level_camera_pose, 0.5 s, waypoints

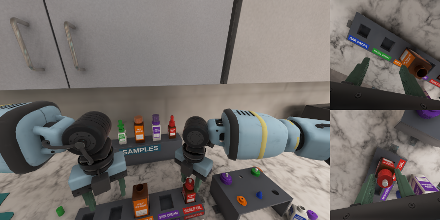R 89 374 276, 0 100 0, 73 0 -68, 40. L -156 329 203, 0 100 1, 88 0 47, 64. Base. Camera 471, 0 34 94, 100 0 0
R522593319500600500573500432040 L461582301500600501588500547064 B500500500

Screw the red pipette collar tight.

R522593319500600500594500533040
